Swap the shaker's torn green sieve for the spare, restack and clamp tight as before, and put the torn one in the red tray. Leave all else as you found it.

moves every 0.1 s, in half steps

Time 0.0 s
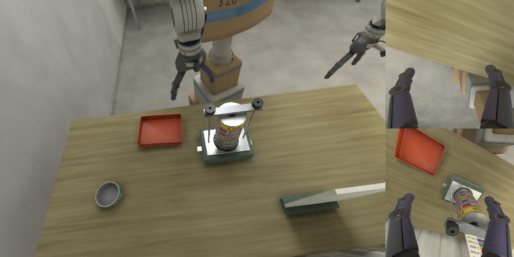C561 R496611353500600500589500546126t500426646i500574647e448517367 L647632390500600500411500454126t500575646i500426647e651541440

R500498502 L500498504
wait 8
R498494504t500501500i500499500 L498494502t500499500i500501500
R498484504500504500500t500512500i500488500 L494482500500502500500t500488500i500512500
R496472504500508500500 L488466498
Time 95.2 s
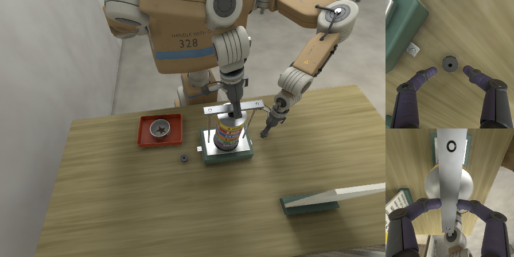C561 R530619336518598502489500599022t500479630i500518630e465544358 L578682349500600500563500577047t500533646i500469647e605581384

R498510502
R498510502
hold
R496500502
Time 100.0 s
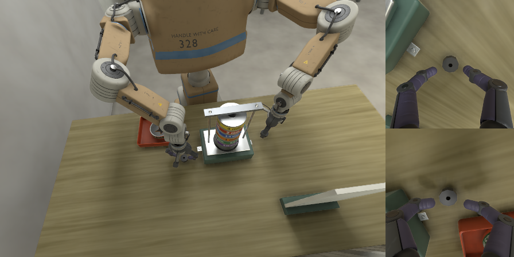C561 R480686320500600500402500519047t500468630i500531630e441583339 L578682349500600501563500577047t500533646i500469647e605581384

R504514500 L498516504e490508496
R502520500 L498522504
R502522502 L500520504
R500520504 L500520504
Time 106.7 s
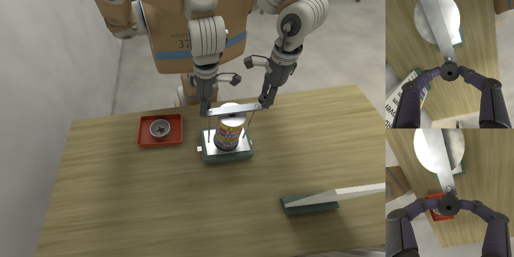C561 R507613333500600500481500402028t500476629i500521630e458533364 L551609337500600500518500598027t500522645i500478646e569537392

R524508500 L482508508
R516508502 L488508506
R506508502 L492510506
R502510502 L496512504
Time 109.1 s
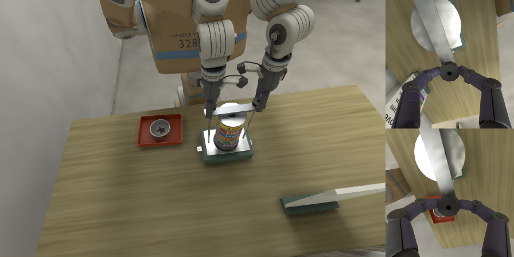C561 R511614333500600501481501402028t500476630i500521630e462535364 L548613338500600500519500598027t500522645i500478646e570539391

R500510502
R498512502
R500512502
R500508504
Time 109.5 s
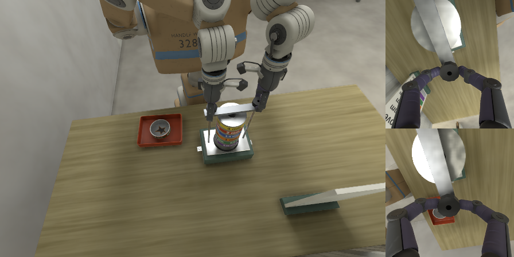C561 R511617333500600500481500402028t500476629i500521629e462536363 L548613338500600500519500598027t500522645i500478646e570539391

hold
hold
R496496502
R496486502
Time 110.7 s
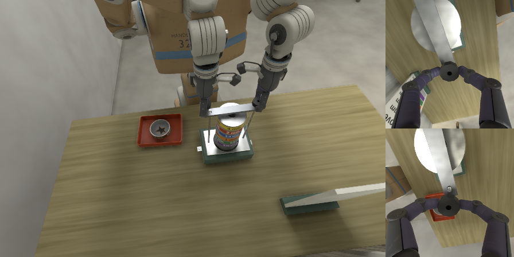C561 R506613334500600500481500402028t500476630i500521630e457533364 L548613338500600500518500598027t500522645i500478646e570539391

R512500500
R524504498
R522506500
R514508502
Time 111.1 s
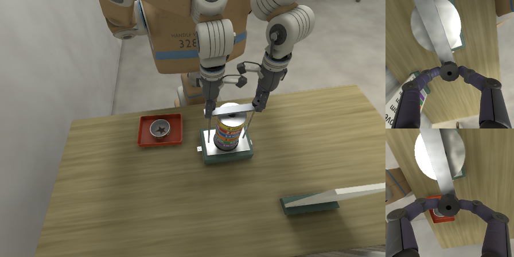C561 R510614333500600501481501402028t500476630i500521630e461535364 L548613338500600500519500598027t500522645i500478646e570539391

R506510502
R500510502
R498512502
R500512502
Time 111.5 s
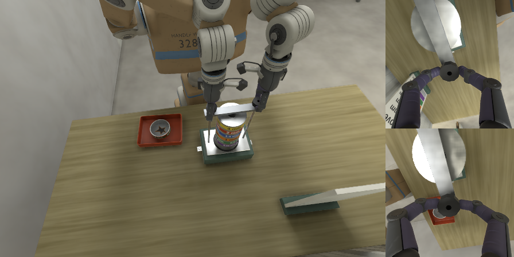C561 R511617333500600500481500402028t500476629i500521629e461536363 L548613338500600500519500598027t500522645i500478646e570539391

hold
hold
hold
R498496502
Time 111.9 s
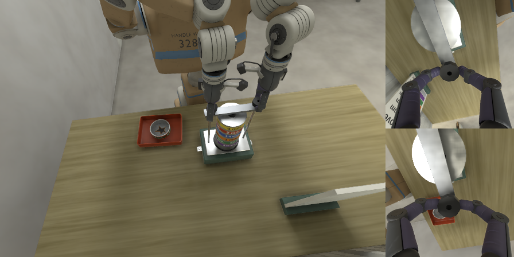C561 R511617333500600500481500402028t500477629i500521629e462536363 L548613338500600500518500598027t500522645i500478646e570539391

R496488504
R490482504
R484480506
R480484508
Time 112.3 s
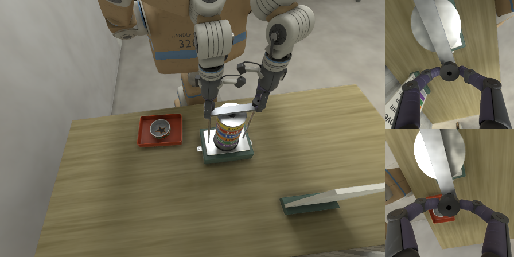C561 R509614333500600500481500402028t500476629i500521630e460535364 L548613338500600500518500598027t500522645i500478646e570539391

R478488506
R486492504
hold
hold
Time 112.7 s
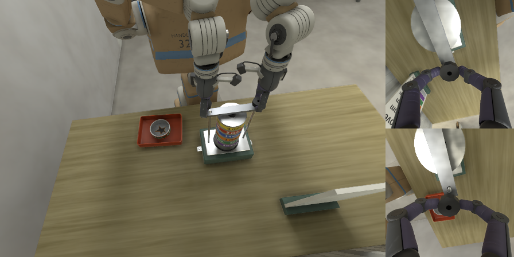C561 R506613334500600500481500402028t500476629i500521630e457533364 L548613338500600500518500598027t500522645i500478646e570539391

hold
R508500502
R516504500
R516506500
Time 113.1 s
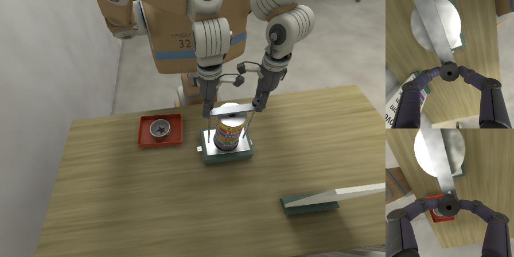C561 R508613333500600500481500402028t500476629i500521630e459534364 L548613338500600500518500598027t500522645i500478646e570539391

R512508502
R504510502
R500510502
R500512502
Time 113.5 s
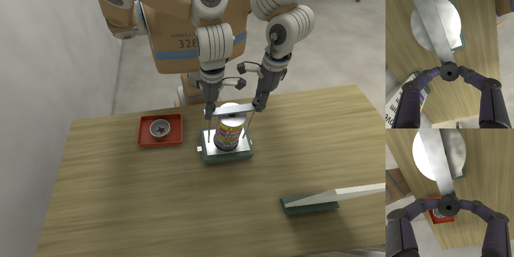C561 R510616333500600500481500402028t500476629i500521630e460535363 L548613338500600500518500598027t500522645i500478646e570539391

R500512502
R498506504
hold
hold
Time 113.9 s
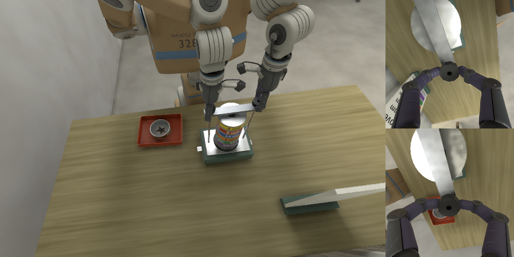C561 R510618333500600500481500402028t500477629i500521630e460536363 L548613338500600500518500598027t500522645i500478646e570539391

R500500502500546500500 L500500504500548500500
R500500502500594500500 L500500504500596500500
R500498502500612500500 L500500504500612500500
R500500502500612500500 L500500504500612500500
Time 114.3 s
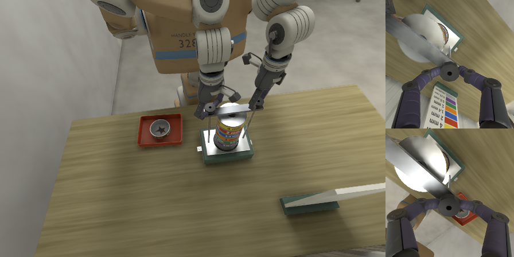C561 R510618333501600500425501434028t500477629i500521630e460539360 L548614338500600500575500566027t500522645i500478646e570537392

R500500502500612502500e508508496 L500500504500612500500
R500498502500614502500e508500504 L500500504500614500500
R500500502500612500500e506502502 L502500504500612500500e496496504
R500500502500612500500 L500500504500614500500
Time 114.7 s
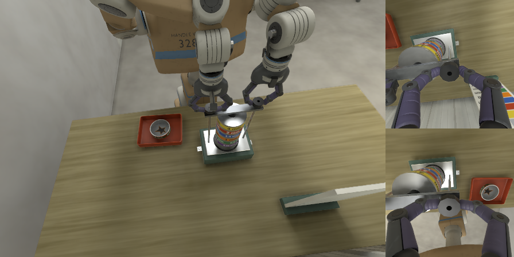C561 R509618333500600500400500501028t500477629i500521630e460539359 L548614338500600500600500499027t500522645i500478646e568534395

R500498502500616500500e506504500 L500500504500616500500e500504498
R502498502500614500500e506498504 L502500504500612500500e502506494
R502500502500612500500t500510496e506500504 L502500504500612500500e502506494
R500500502500612500500 L500500504500614500500
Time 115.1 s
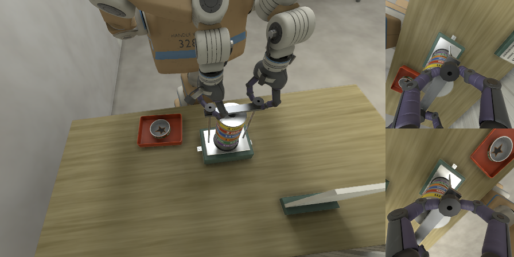C561 R509618333501600500444500583028t500477629i500522630e460539359 L548614338500600500555500417027t500522645i500479646e568534395

R500498502500612502500e506504498 L500500504500612500500e498504496
R502500502500614502500e508500504 L502500504500612500500
R502500502500614500500e506500502 L502500504500614500500e500506496
R500498500500614500500e504502500 L500500504500614500500e500508494
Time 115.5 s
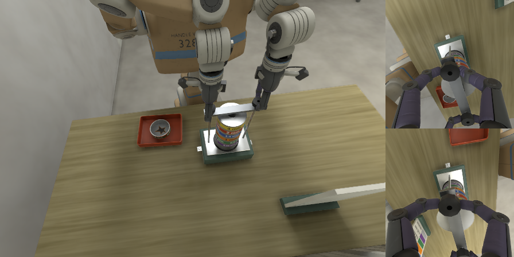C561 R509618334500600500515500599028t500477629i500522630e460539359 L548614338500600500484500401027t500522645i500479646e568534395

R500500500500614500500e506506498 L500500502500612500500e500506496
R502500500500612500500e506506498 L500500502500612500500e498504496
R500500500500612500500e506502500 L500500502500614500500e498504496
R500500500500614500500e506502500 L500500502500614500500e500502498
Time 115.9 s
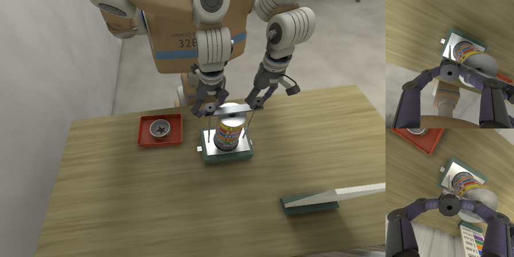C561 R510618334500600500589500545028t500477629i500522630e460539359 L548614338500600500410500456027t500522645i500479646e568535395

R500500500500614500500e506504500 L500500504500612500500e500504498
R500500500500614500500e506506498 L500500504500612500500e500504498
R500500500500616500500e506506498 L500500504500614500500e500504498
R500500500500614500500e506502500 L498500504500614500500
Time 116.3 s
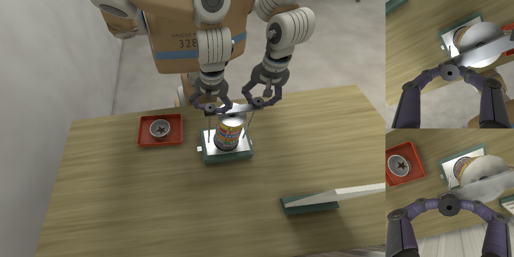C561 R510618334500600500596500473028t500477629i500522630e460540359 L548614338500600500404500528027t500522645i500479646e568534395

R500500500500614500500 L498500504500612500500
R500500500500604500500t500508497i500486494e504506496 L500500504500604500500t500486495i500521492
R498498500500564500500t500503499i500495498 L500498504500564500500t500495499i500507498
R498498502500524500500t500499500i500501500 L500498504500522500500t500501500i500499500
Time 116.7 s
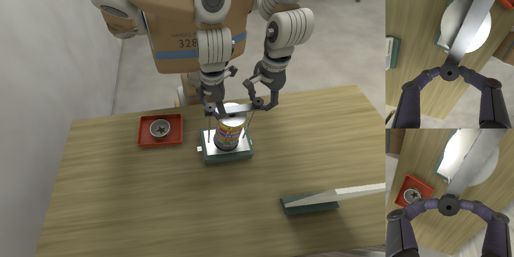C561 R510618333500600500556500417029t500476629i500521630e460540359 L548614338500600500445500583028t500522645i500478646e566532397

Rt500497500i500503500 Lt500503500i500497500
R498498502500492500500t500495500i500505500 L500498504500492500500t500505500i500496500
R498498502498452500500t500494501i500507500 L500498504500452500500t500506500i500494500
R500498504498410500500t500495500 L500498502498410500500
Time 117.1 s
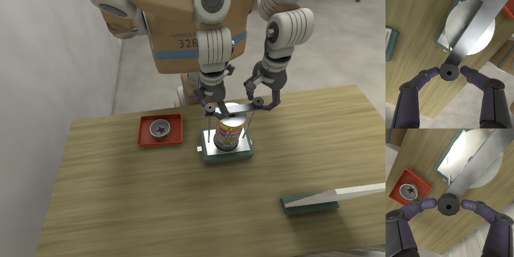C561 R510618333500600500573500431041t500470630i500527630e460539359 L548614338500600500428500569039t500528645i500473646e566532397

R500496504500392500500t500499500i500503500 L500496502498392500500
R500496502500386500500e506482520 L500496504500386500500i500499500
R498498502500390500500 L500498504500390500500
R498498504500386500500 L498498502500386500500
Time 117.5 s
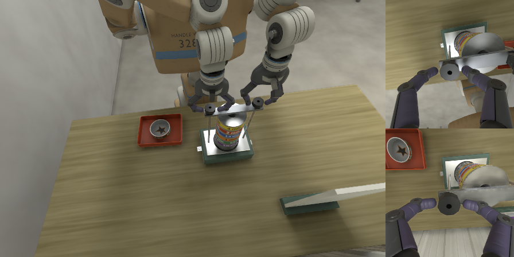C561 R510618333500600500600500509043t500470630i500529630e461535363 L548614338500600500400500491043t500530645i500471646e569535394

R500498504500388500500 L500498502500388500500
R500496502500388500500 L500498504500388500500
R498496502500388500500e504496506 L500498504500388500500
R498498502500388498500e500502498 L500498504500390500500e494512490
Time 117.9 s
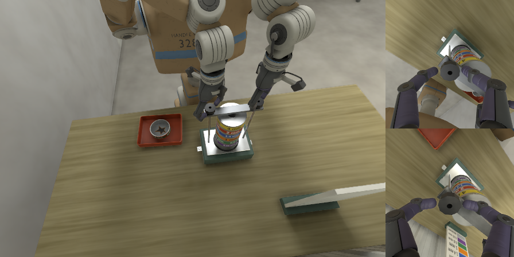C561 R510618333500600500559500581043t500470630i500529630e461533366 L548614338499600500441500419043t500530645i500471646e570539391

R498498502500386498500e502504498 L498498504500388498500e492506496
R498496502500390500500e504504498 L498498504500388498500e492502498
R498496502498388500500 L500498504500388500500e494502498
R500498504498388500500e504504500 L500498504500390500500e496504496
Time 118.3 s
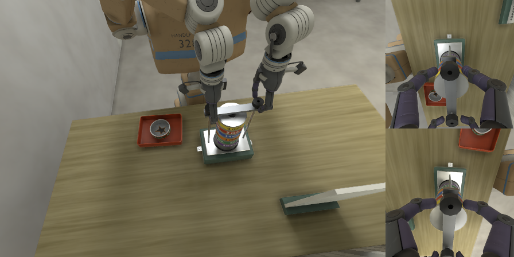C561 R510618333500600500488500599043t500470630i500529630e461532367 L548614338500600500511500401043t500530645i500471646e570539391

R500498504500390500500e504508494 L500498504500388500500e496504496
R500498502500388500500e504506494 L500498502500386500500e496504498
R498498502500388500500e504504498 L500498502500388500500e496504496
R498498502500388500500e502504498 L500498504500390500500e498504498
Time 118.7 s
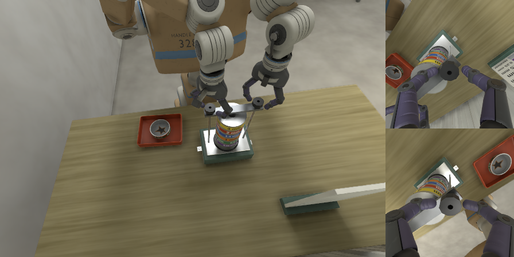C561 R510618333500600500412500548043t500470630i500529630e461533366 L548613338500600500588500452043t500530645i500471646e570539391

R500498502500386500500e504504498 L500498504500386500500e498504498
R500498502500390500500e504504500 L500498504500388500500e498504496
R498496502500388500500e502502500 L500498504500388500500e498504498
R498496504500386500500e500502500 L500498504500386500500e498504498
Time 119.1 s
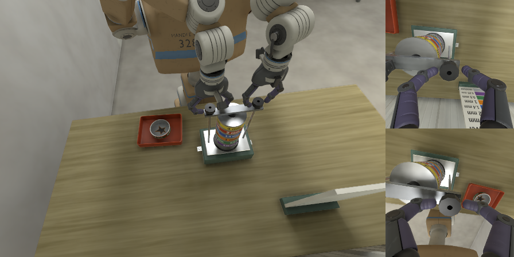C561 R510618333500600500406500466043t500470630i500529630e461533367 L548613338500600500594500534043t500530645i500471646e570539391

R500498504500388498500e502504498 L500498504500386500500e498504498
R500498502500388498500t500507500i500494500e502504498 L498498504500388500500t500495500i500505500e498504498
R498498502500386500500i500490500 L500498502500388500500t500499500i500502500e498504498
R498496502498394500500i500494500 L500498502498394500500t500493499i500511498e498504498
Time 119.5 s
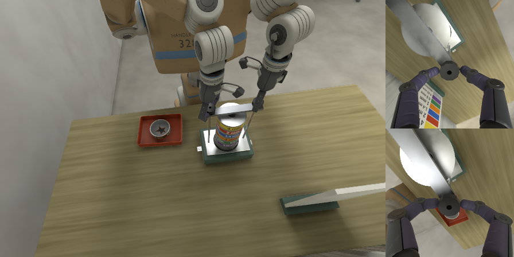C561 R510618333500600500463500407031t500475630i500523630e461532367 L548614338500600500537500593037t500527645i500473646e570539391

R500496504498434500500t500498500i500495500 L500498504498434500500t500496500i500504500
R498498502500478500500t500499499i500498499 L500496504500476500500t500497501i500504501
R498498502t500504498i500490496 Lt500497501i500498501
Rt500510496i500484492 Lt500499500i500503499
